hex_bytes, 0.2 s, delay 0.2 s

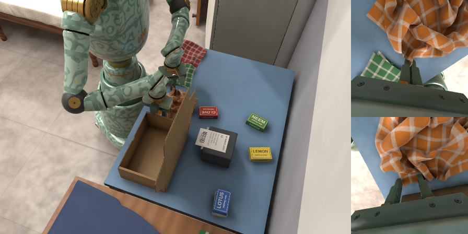R -69 1049 726, -1 100 0, 94 1 -35, 37. L -12 1042 875, -1 100 0, -97 -1 -23, 2. Base. Camera 1063, 0 83 56, 100 0 0

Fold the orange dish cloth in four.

7FE7FF8118067F77FEBA0800800800800800800F91800800800
